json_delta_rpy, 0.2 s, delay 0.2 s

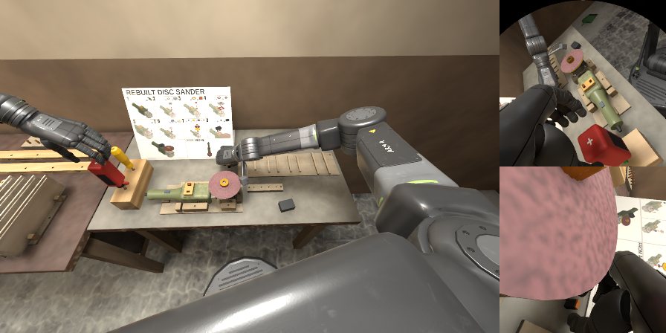R 530 -72 26, 39 -16 -91, 38 92 0, 13, tips 15 27 124, 15 66 126, 7 44 74, -10 40 66, -21 39 60. L 494 319 250, 0 0 -100, 35 94 0, 62, tips 15 -8 124, 21 -85 125, 4 -86 125, -12 -86 122, -28 -88 109. Base. Head -17 53. Camera 67 -21 639, 56 -18 -81, -30 -95 0

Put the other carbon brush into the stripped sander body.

{"right": {"position": {"x": -0.3, "y": 0.6, "z": 0.5}, "grip": 0.11, "thumb": {"thumb_x": -0.1, "thumb_y": 2.6, "thumb_z": 0.0}, "index": {"index_x": 0.9, "index_y": -3.2, "index_z": 0.0}}}
